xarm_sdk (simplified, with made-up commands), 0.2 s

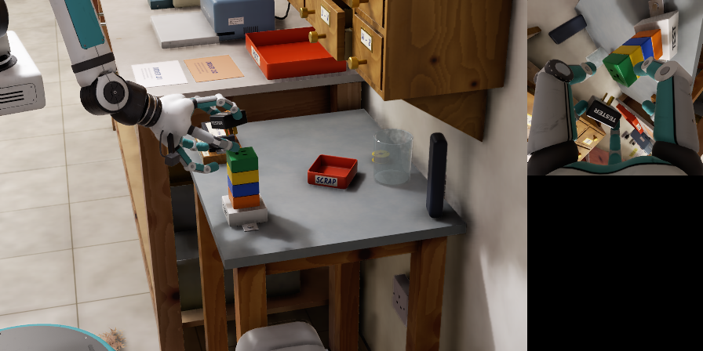R 444 -351 174, 85 3 -53, -8 99 -6, 96, tips 0 -56 147, 53 -17 147, 33 46 147, -33 45 147, -53 -18 146. Base. Camera -78 -1810 872, 35 82 -45, 92 -40 -3
arm.set_servo_cartesian([444.3, -351.3, 174.4, -173.1, 58.0, -169.5])
arm.set_gripper_position(518)
arm.move_thumb(0.0, -56.2, 146.7)
arm.move_index(53.0, -17.3, 146.6)
arm.move_middle(33.3, 45.6, 146.7)
arm.move_ring(-32.9, 45.2, 146.6)
arm.move_little(-53.5, -17.5, 146.3)
base.move(0.0, 0.0, 0.0)

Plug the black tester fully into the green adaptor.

arm.set_servo_cartesian([448.8, -358.8, 162.7, -188.5, 57.1, -194.6])
arm.set_gripper_position(507)
arm.move_thumb(0.0, -56.7, 146.5)
arm.move_index(53.1, -17.4, 146.6)
arm.move_middle(33.3, 45.8, 146.6)
arm.move_ring(-33.1, 41.6, 146.1)
arm.move_little(-51.8, -14.2, 145.9)
base.move(0.1, 0.0, 0.0)
